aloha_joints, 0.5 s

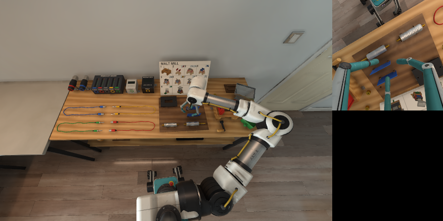R joints 127 52 -111 116 107 -86 34, 552 -239 164, -1 -1 -100, 90 43 -1, 57, tips 0 -35 200, 30 17 199, -30 17 199. Torso joints 254. Base. Camera 150 -17 979, 47 -6 -88, -13 -99 0
[2.216, 0.913, -1.943, 2.030, 1.866, -1.499, 0.601, 0.32, 0.000, -0.035, 0.200, 0.030, 0.017, 0.199, -0.030, 0.017, 0.199, 0.254, 0.000, 0.000, 0.000]

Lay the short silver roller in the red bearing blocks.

[2.136, 0.672, -1.960, 2.102, 1.819, -1.322, 1.336, 0.35, 0.000, -0.036, 0.200, 0.032, 0.019, 0.199, -0.032, 0.019, 0.199, 0.254, 0.000, 0.000, 0.000]
